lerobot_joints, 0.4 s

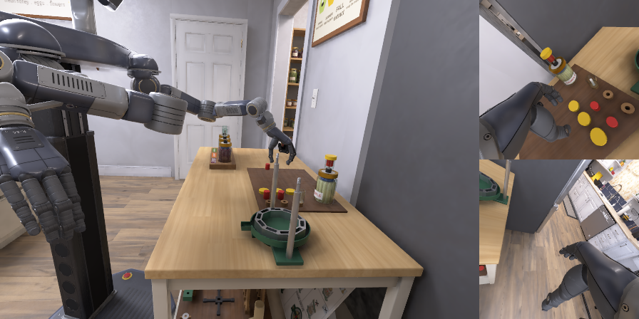R joints -11 78 84 132 -47 -107 -92, 321 -398 209, 0 0 -100, 96 -30 0, 96, tips 15 -12 123, 21 106 124, 4 106 125, -13 107 122, -28 104 102. L joints 43 72 -77 73 49 -65 33, 649 263 150, 0 0 -100, -100 -6 0, 50, tips 15 -14 124, 24 -79 125, 6 -79 125, -10 -41 66, -21 -40 59. Torso joints 592. Base. Camera 661 -646 406, -19 94 -28, 98 21 5
{"right_j1.pos": -11.2, "right_j2.pos": 78.4, "right_j3.pos": 83.7, "right_j4.pos": 131.5, "right_j5.pos": -47.0, "right_j6.pos": -107.1, "right_j7.pos": -91.8, "right_grip.pos": 100, "right_thumb_x.pos": 15.0, "right_thumb_y.pos": -12.0, "right_thumb_z.pos": 123.1, "right_index_x.pos": 21.1, "right_index_y.pos": 105.7, "right_index_z.pos": 124.2, "right_middle_x.pos": 3.9, "right_middle_y.pos": 106.3, "right_middle_z.pos": 125.3, "right_ring_x.pos": -12.5, "right_ring_y.pos": 106.7, "right_ring_z.pos": 121.6, "right_little_x.pos": -28.2, "right_little_y.pos": 104.4, "right_little_z.pos": 102.2, "left_j1.pos": 43.1, "left_j2.pos": 72.1, "left_j3.pos": -76.6, "left_j4.pos": 72.8, "left_j5.pos": 49.5, "left_j6.pos": -65.1, "left_j7.pos": 32.9, "left_grip.pos": 52, "left_thumb_x.pos": 15.5, "left_thumb_y.pos": -14.3, "left_thumb_z.pos": 124.5, "left_index_x.pos": 23.7, "left_index_y.pos": -79.4, "left_index_z.pos": 125.4, "left_middle_x.pos": 6.2, "left_middle_y.pos": -79.1, "left_middle_z.pos": 124.8, "left_ring_x.pos": -10.0, "left_ring_y.pos": -40.6, "left_ring_z.pos": 66.2, "left_little_x.pos": -21.0, "left_little_y.pos": -39.6, "left_little_z.pos": 59.1, "t1.pos": 592.0, "forward.pos": 0.0, "left.pos": 0.0, "turn_left.pos": 0.0}

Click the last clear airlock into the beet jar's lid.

{"right_j1.pos": -11.2, "right_j2.pos": 78.4, "right_j3.pos": 83.9, "right_j4.pos": 131.5, "right_j5.pos": -46.9, "right_j6.pos": -107.1, "right_j7.pos": -91.9, "right_grip.pos": 100, "right_thumb_x.pos": 14.9, "right_thumb_y.pos": -12.0, "right_thumb_z.pos": 123.1, "right_index_x.pos": 21.1, "right_index_y.pos": 105.6, "right_index_z.pos": 124.2, "right_middle_x.pos": 3.9, "right_middle_y.pos": 106.3, "right_middle_z.pos": 125.3, "right_ring_x.pos": -12.6, "right_ring_y.pos": 106.7, "right_ring_z.pos": 121.6, "right_little_x.pos": -28.2, "right_little_y.pos": 104.3, "right_little_z.pos": 102.2, "left_j1.pos": 26.7, "left_j2.pos": 72.7, "left_j3.pos": -73.3, "left_j4.pos": 49.8, "left_j5.pos": 61.3, "left_j6.pos": -54.0, "left_j7.pos": 8.3, "left_grip.pos": 52, "left_thumb_x.pos": 15.4, "left_thumb_y.pos": -14.5, "left_thumb_z.pos": 124.5, "left_index_x.pos": 23.7, "left_index_y.pos": -79.4, "left_index_z.pos": 125.4, "left_middle_x.pos": 6.2, "left_middle_y.pos": -79.1, "left_middle_z.pos": 124.8, "left_ring_x.pos": -10.0, "left_ring_y.pos": -40.6, "left_ring_z.pos": 66.2, "left_little_x.pos": -20.7, "left_little_y.pos": -39.5, "left_little_z.pos": 59.1, "t1.pos": 592.9, "forward.pos": 0.0, "left.pos": -0.2, "turn_left.pos": 0.0}
